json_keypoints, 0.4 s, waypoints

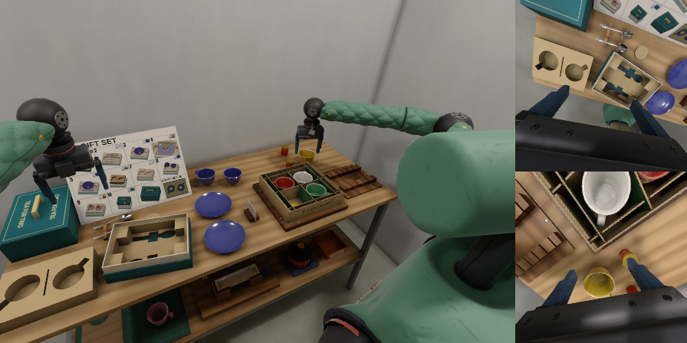R 802 -398 127, 0 0 -100, 46 89 0, 90. L 736 473 295, 0 0 -100, 0 -100 0, 110. Base. Camera 46 355 755, 68 -43 -59, -52 -85 2
{"right": {"points": [801.9, -398.2, 246.6, 776.2, -446.8, 126.5, 827.3, -348.8, 126.8]}, "left": {"points": [736.3, 473.2, 415.0, 736.1, 408.3, 295.0, 736.0, 538.3, 295.1]}, "base": [0.0, 0.0, 0.000]}

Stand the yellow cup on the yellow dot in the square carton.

{"right": {"points": [855.4, -453.9, 233.1, 840.8, -507.0, 113.0, 870.9, -400.7, 113.2]}, "left": {"points": [735.5, 473.2, 415.4, 735.5, 408.3, 295.4, 735.3, 538.3, 295.5]}}
